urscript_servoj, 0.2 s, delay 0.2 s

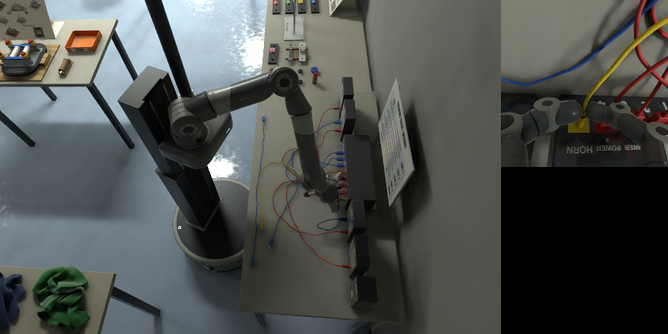R joints -42 74 -41 103 -45 -52 -2, 666 143 45, 39 27 -88, -45 89 7, 2, tips 0 -15 157, 30 118 162, 0 11 159, -30 118 162. Torso joints 919. Base. Camera 731 -588 1507, -30 42 -86, 89 45 -8
servoj([-0.7413, 1.2844, -0.7229, 1.7981, -0.7825, -0.9060, -0.0311])
rq_move(251)
set_thumb([0.000, -0.015, 0.157])
set_index([0.030, 0.118, 0.162])
set_middle([0.000, 0.011, 0.159])
set_ring([-0.030, 0.118, 0.162])
set_torso([0.919])
set_base([0.000, 0.000, 0.0000])

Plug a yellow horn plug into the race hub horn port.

servoj([-0.7750, 1.2081, -0.7486, 1.9052, -0.7797, -0.9178, -0.0417])
rq_move(217)
set_thumb([0.000, -0.023, 0.158])
set_index([0.030, 0.125, 0.157])
set_middle([0.000, 0.022, 0.159])
set_ring([-0.030, 0.125, 0.157])
set_base([0.000, 0.000, -0.0001])
